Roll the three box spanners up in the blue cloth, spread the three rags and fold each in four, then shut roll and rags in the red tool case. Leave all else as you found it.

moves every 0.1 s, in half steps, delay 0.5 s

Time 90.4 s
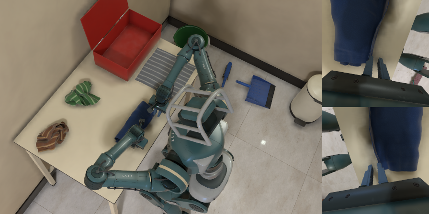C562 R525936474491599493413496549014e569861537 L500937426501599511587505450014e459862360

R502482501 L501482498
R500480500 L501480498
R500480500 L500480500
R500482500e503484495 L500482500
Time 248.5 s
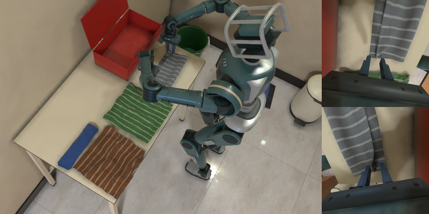C562 R544930578508598484414515549031e608860609 L516930525518598502586485451031e514847457

hold
hold
hold
R500500500
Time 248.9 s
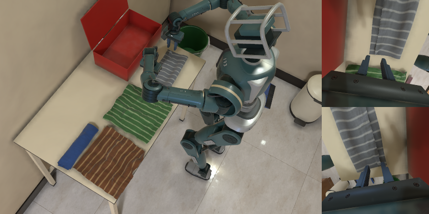C562 R545921578501599488413507549032e612855612 L517921525511599506587493451032e514839452

R505512496502500501491 L510512499500500500492
R515534491502500504500 L527534496502500504500
R521548490503500507486 L538548496503500507489
R521548490505500508500 L538548496503500507500
R515542491503500507500 L531544496503500507500
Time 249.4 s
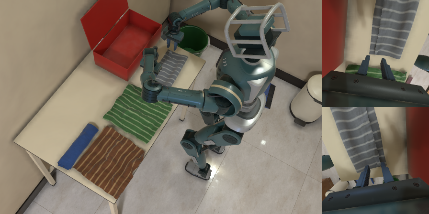C562 R545922578501599487413507549032e612855612 L517922525511599506587494451032e514839452

R509534494 L521536497
R507526497 L513528499
R501520498 L506524499
R500514500 L500516500
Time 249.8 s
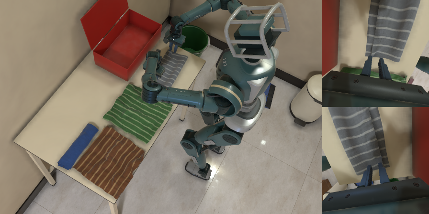C562 R547928576498599489413504549014e614857613 L522928524508599507587496451016e514841453

R500506500
L500502500
hold
L500500500
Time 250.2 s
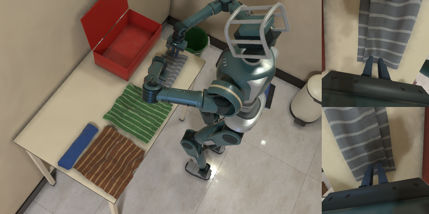C562 R550936575495599491413501549014e616861613 L527936524505600508587499451016e514845454

hold
R500500500 L500500500
R500502500 L500502500
R500504500
R500506500 L500504500
L500504500
R500504500 L500504500
R497504501 L497504501
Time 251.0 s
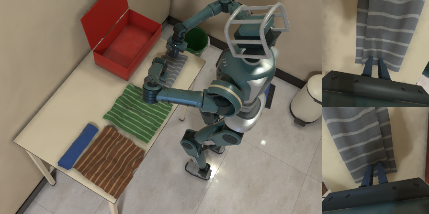C562 R550938575495599491413501549014e616862612 L527938524505599508587499451016e514846455

R493504503 L493504503500500500497
R491504503 L491502506
R490504505 L491504506
R491504506 L490504505
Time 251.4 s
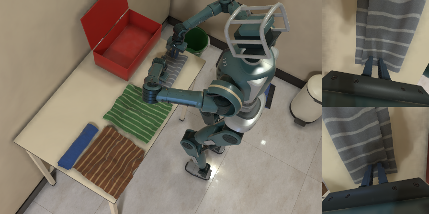C562 R550939575495599491413501549014e616862612 L527939524505599508587499451016e514847455

R491504506 L490502505
R490504508 L490502505
R490504508 L490504505
R490504505 L488504507
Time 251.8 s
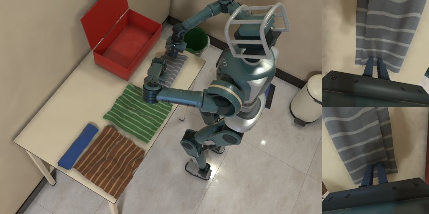C562 R549939575495599491413501549014e615863612 L526940524505599508587499451013e514847456

R490504505 L490502505
R491504506 L492502505
L496504502
hold
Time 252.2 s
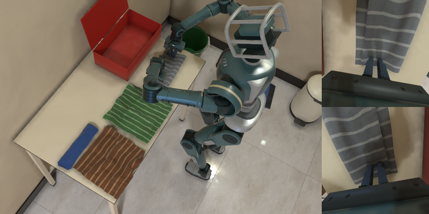C562 R547939577495599491413501549014e614863611 L524940525506599508587499451013e514848456

hold
R503490499500500500496 L503490499502500501497
R507478497500502500494 L507478497502500501492
R514472493 L516472494502500501497
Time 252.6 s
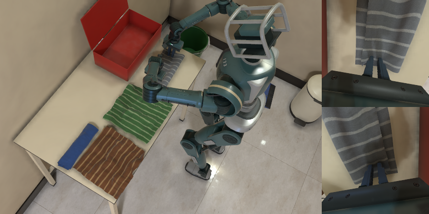C562 R545939578495599491413501549014e612863610 L522940527506599508587499451013e515848457

R522474488502500501494 L527474489500500500495
R531480482 L536480485500500500500
R539484477 L543484482
R536494478 L541494484
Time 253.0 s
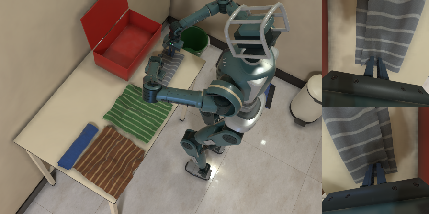C562 R545937578495599491413501549006e613862611 L523938526505599509587500451006e515848456

R528504480 L532504488
R516514487 L520514494
R509520494 L511520498
R504522498 L504522501
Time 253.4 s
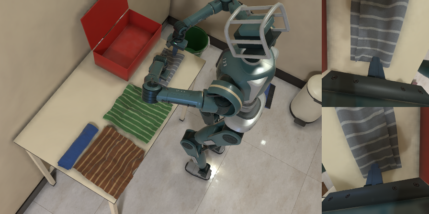C562 R550932574495599491413500550000e616860613 L529933524505599510587501451000e514844454

R498520499 L500522500
R494514501 L493516503
R492510505 L490508505
R487506508 L487504508
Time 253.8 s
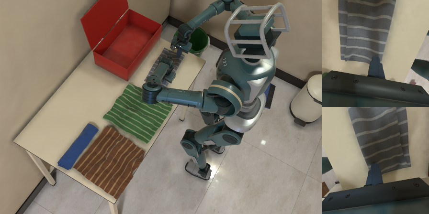C562 R556934571495600492413500550000e619860614 L535934522505599510587501451000e514844453

R485502509 L487502508
R484500506 L485500509
R486500507 L486500507
R491500506 L491500503
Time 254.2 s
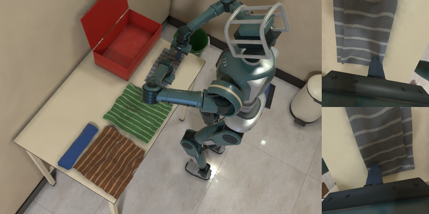C562 R555937571495600491413500550000e619862613 L535938522505599510587501451000e514847454

L496500502
hold
hold
R500482500500512500510 L502488501504496498500
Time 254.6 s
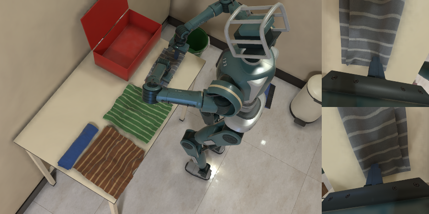C562 R552938572495599491413500550000e617863613 L532939524505599509587501451000e514847455

R499468502501524498513 L502476504509492494500
R496468502501530498500 L504472505512490493500
R496478502501532498506 L504478505512490493500
R498488503501532498500 L506484509513490494500e498494477
R498496506499532497503 L505488510517488497500e499496480
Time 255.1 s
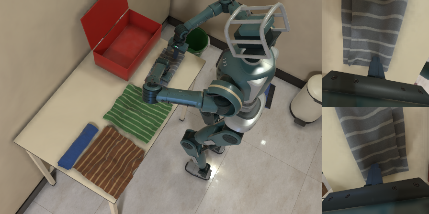C562 R551938573495599491413500550000e616863612 L531939524505599509587501451000e514847455

R497502505499534497500 L507494512518488495500
R498502503501534496500 L507498514518486495500
R498500503502532497500e494494498 L506500516519488496500
R498502503501534498504 L507502514519488496500
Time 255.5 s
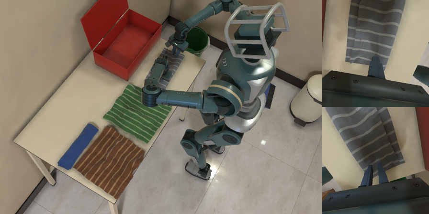C562 R551932573494600493426500567015e617860613 L532933525508598518590500457000e514846450

R497502505499534497500 L508500513519488496500
R498504503499532497500 L508500513519488496500
R498502503501532498500 L507500514519488496500
R499502504501534498505 L507500514519486496500
